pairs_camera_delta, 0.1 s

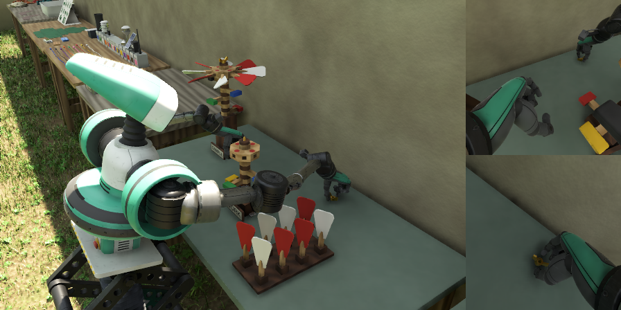R 379 153 1506, 2 87 48, 86 -27 44, 19, tips 15 23 124, 15 70 125, 7 43 74, -10 40 66, -22 40 60. L 25 6 1556, 25 96 12, -85 28 -46, 25, tips 16 -19 107, 16 -75 108, 6 -44 74, -10 -41 66, -21 -40 59. Base. Camera 1629, -3 -88 -48

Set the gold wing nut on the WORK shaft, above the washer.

R: position x=+0 y=+2 z=+1 thumb thumb_x=+0 thumb_y=+0 thumb_z=+0 index index_x=+0 index_y=-1 index_z=+0 middle middle_x=-1 middle_y=+0 middle_z=+0 ring ring_x=+0 ring_y=+0 ring_z=+0 little little_x=+0 little_y=+0 little_z=+0 | L: position x=+0 y=+0 z=+0 grip=-1 thumb thumb_x=+0 thumb_y=+0 thumb_z=+0 index index_x=+0 index_y=+1 index_z=+0 middle middle_x=+0 middle_y=+0 middle_z=+0 little little_x=+0 little_y=+0 little_z=+0 | base forward=+0 left=+0 turn_left=+0.0
